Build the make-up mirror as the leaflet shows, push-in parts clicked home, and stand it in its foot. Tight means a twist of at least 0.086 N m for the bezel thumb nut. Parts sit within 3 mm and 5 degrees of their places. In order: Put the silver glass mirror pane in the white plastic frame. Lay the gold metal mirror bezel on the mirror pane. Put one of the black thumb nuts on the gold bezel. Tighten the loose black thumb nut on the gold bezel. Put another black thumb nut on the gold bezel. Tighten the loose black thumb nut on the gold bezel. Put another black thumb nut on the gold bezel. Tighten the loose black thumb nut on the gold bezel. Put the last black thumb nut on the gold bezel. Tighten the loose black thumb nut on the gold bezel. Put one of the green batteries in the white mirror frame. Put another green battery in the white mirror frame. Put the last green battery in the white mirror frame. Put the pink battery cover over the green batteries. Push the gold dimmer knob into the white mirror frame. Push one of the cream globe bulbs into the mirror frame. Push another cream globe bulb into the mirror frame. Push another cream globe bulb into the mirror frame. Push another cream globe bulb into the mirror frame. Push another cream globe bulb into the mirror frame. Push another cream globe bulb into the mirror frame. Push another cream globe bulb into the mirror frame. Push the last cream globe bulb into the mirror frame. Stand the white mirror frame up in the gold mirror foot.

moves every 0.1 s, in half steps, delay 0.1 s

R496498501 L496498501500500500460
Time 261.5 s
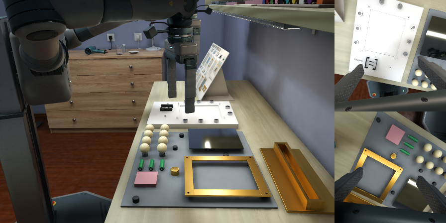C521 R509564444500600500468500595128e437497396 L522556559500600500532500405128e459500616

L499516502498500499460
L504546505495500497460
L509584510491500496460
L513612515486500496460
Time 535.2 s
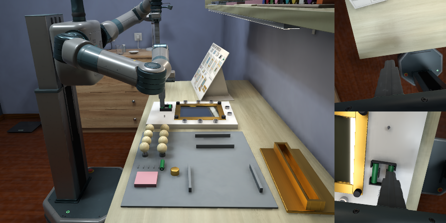C521 R490615581500600500400500506000e484557497 L483552692500600500496500400000e446511764

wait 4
R498474494
R497448482500500500525
R498436448
R498446411
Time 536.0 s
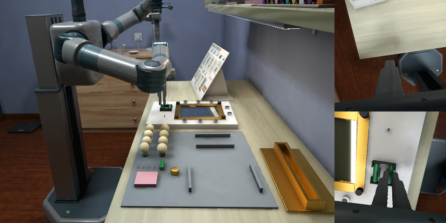C521 R490610580500600500400500506023e484556496 L483552692500600500496500400000e446512764

R499468380
R500484364
R501494359
R501498359500498500500
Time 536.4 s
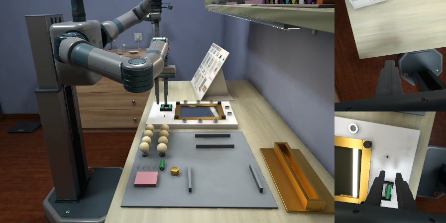C521 R491605561500600500400500506025e474550482 L483552692500600500496500400000e446511764

R501498359
R499500360
R501500359
R499500360
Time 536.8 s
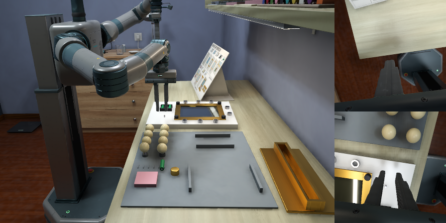C521 R491605538500600501400500505025e455549464 L483552692500600500496500400000e446512764

R501498359
R501498359e392478447
R501498359e399478456
R499498360499498498500e404476463
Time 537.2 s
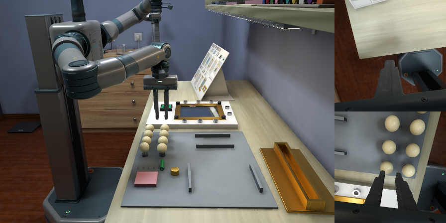C521 R492605515500600501400499505025e437546453 L483552692500600500496500400000e446511764

R499500360
R501498359
R502498360
R501498359
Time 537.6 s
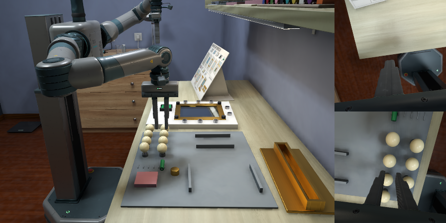C521 R492605492500600501400500504025e421542448 L483552692500600500496500400000e446512764

R499498360
R500502362
R501518369
R502536383
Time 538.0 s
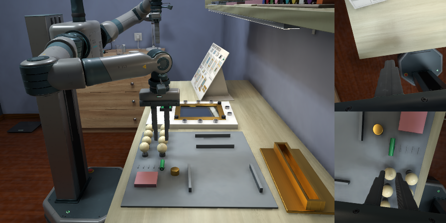C521 R493606469500600501400500504025e412541445 L483552692500600500496500400000e446512764

R501554419497498500500
R499560456
R498546484
R498524497499500498500
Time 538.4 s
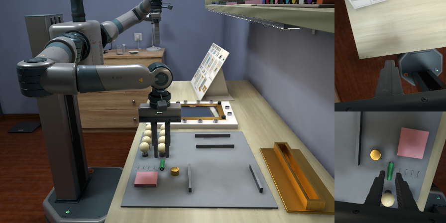C521 R493614456499600501400499504025e409541445 L483552692500600500496500400000e446512764

hold
hold
hold
hold
hold
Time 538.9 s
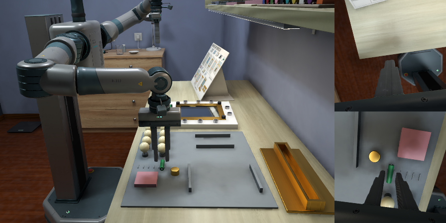C521 R493616455500600500400500504025e409542445 L483552692500600500496500400000e446512764

hold
R498498504
hold
hold
R500496503
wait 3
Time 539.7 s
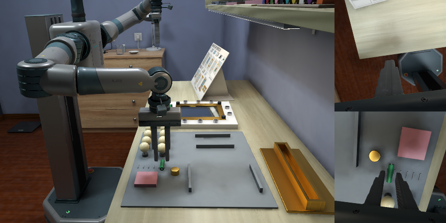C521 R493616456500600500400500504025e409542445 L483552692500600500496500400000e446512764

R498510501500500500497
R498522501
R498530501500498500500
R498530501
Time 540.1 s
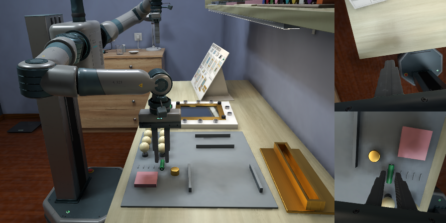C521 R493618456500600500400500504022e409542445 L483552692500600500496500400000e446512764

hold
R498510501
hold
hold
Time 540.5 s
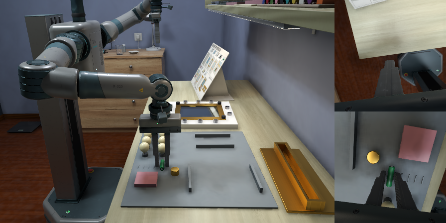C521 R493622456500600500400500503022e409543445 L483552692500600500496500400000e446512764

hold
R498498501500500500478
hold
hold
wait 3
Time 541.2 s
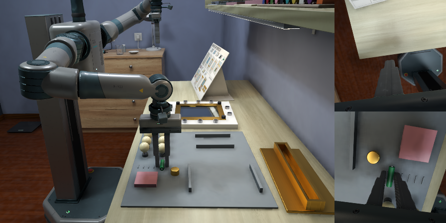C521 R493622456500600500400500503013e409543445 L483552692500600500496500400000e446512764

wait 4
R498466501
R499434506
R498404524
R499400548e509480498
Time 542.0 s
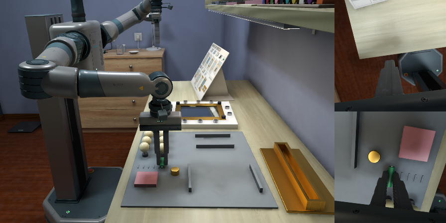C521 R493618456500600500400500503013e409542445 L483552692500600500496500400000e446512764

R498424584
R500456613
R499482634
R500494643500502500500
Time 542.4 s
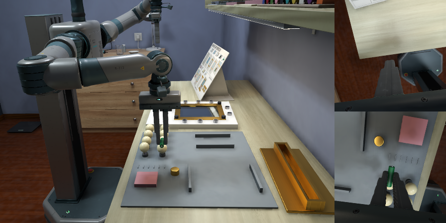C521 R494605467500600500400500503013e411540445 L483552692500600500496500400000e446512764

R500496646
R500498646
R500498646
R500500646e594512531
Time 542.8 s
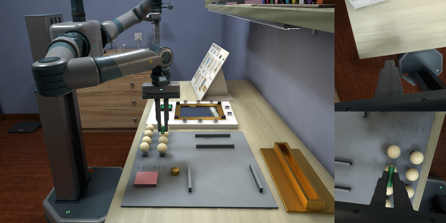C521 R494604490501600499400501504013e420542447 L483552692500600500496500400000e446512764

R499500644501502502500e602512538
R499498644
R499498644
R500498643
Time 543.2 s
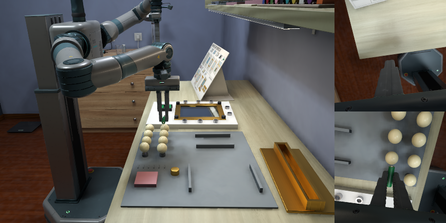C521 R494605514500600499400500505013e436544453 L483552692500600500496500400000e446512764

R500498643
R500498643
R500498646500502500500
R500498646
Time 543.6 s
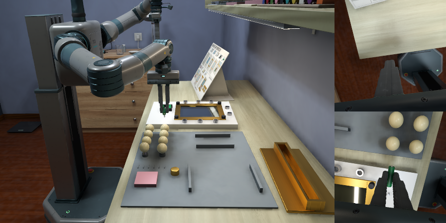C521 R494605537500600499400500505013e455548464 L483552692500600500496500400000e446512764

R499498644
R500500643e605508611
R501506640502502499500
R500516633
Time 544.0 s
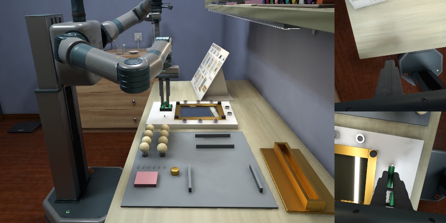C521 R495605561500600499400500506013e473550481 L483552692500600500496500400000e446512764

R499534601
R498548564
R497542530
hold
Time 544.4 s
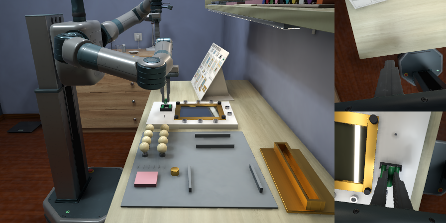C521 R495609580500600499400500507013e485553497 L483552693500600500496500400000e446511764

hold
hold
hold
hold
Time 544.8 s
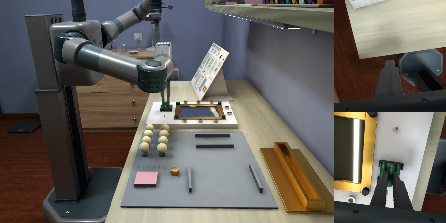C521 R495612581500600500400500507013e485556498 L483552692500600500496500400000e446511764

hold
R499498496
R498500494
hold
hold
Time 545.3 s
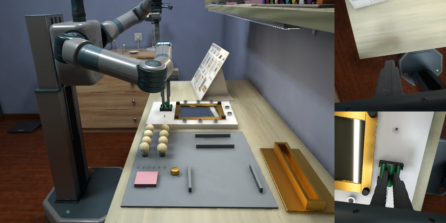C521 R495613581500600500400500507013e485556498 L483552692500600500496500400000e446512764

hold
R499498498
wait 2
R499502498
R499508498
R499512498501500502500
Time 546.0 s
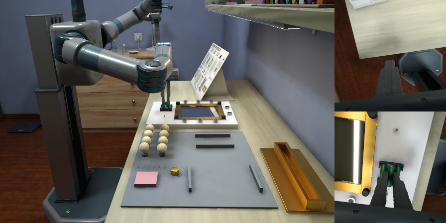C521 R495613581500600500400500507013e484556497 L483552692500600500496500400000e446512764

R499510498
R499506498
R499502498500500500510
R499500498500500500506
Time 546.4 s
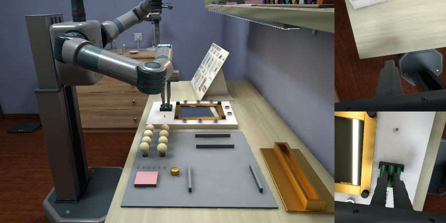C521 R495615581499600500400499507013e484557497 L483552692500600500496500400000e446512764

hold
hold
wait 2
R499490498
R499482498500500500481
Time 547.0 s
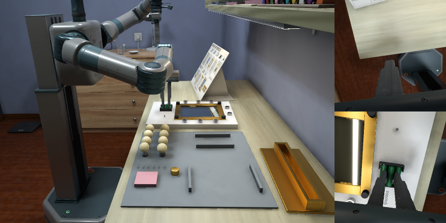C521 R495615581499600500400499507019e484557497 L483552692500600500496500400000e446512764

R499480498
hold
hold
R497500500
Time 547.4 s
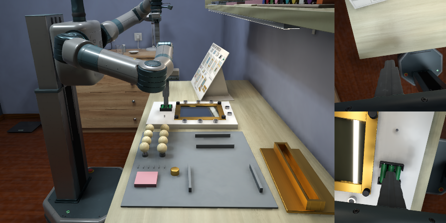C521 R495612581499600500400499507000e484556497 L483552692500600500496500400000e446512764

R497506500
R497514500
R499518498
R499518498
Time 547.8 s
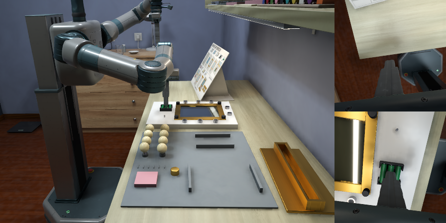C521 R495613581499600500400499507000e484556497 L483552692500600500496500400000e446512764

hold
hold
hold
hold
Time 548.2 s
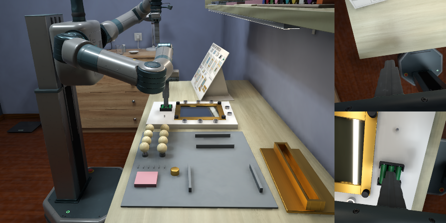C521 R495614581500600500400500507000e484557497 L482552692500600500496500400000e446512764

hold
hold
R496508498
R496510498
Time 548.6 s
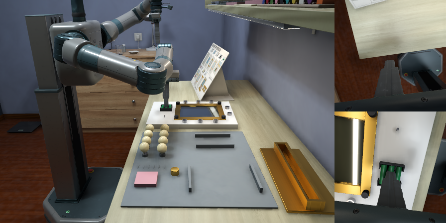C521 R495615581499600500400499507000e484557497 L483552692500600500496500400000e446512764

R496516498
R499520498
R499526498
R499528498500500500500
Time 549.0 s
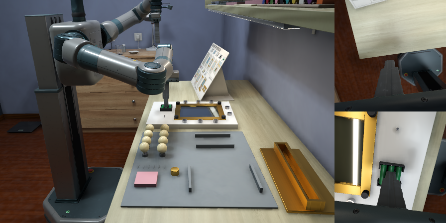C521 R495615581500600500400500507000e484558497 L482552692500600500496500400000e446511764

R499530498
hold
hold
R498484491
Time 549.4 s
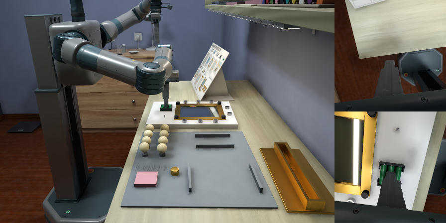C521 R495615581500600500400500507000e484558497 L482552692500600500496500400000e446512764

R497470480500500500540
R494458442500500500540
R486456405500498500540
R482470370500498500540
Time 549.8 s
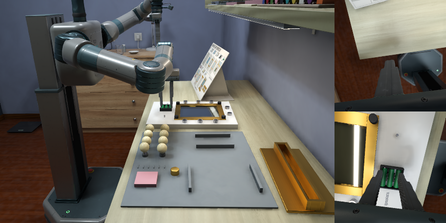C521 R495611576500600500400500507046e483556495 L483552693500600500496500400000e446512764

R481484356500498500536
R483494352
R483498352
R483500352
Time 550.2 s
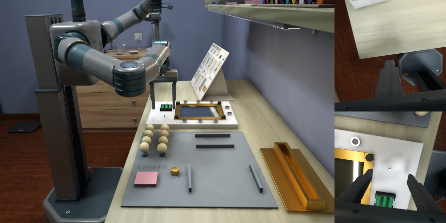C521 R493608553500600500400500506082e468552476 L483552692500600500496500400000e446512764

R483500352
R483500352
R483498352
R484498354500498500500
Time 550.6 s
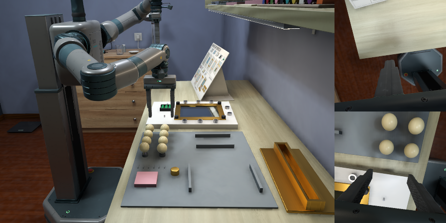C521 R490609529500600500400500506082e447549459 L483552692500600500496500400000e446512764

R484498354
R484498354
R485498351
R485498351
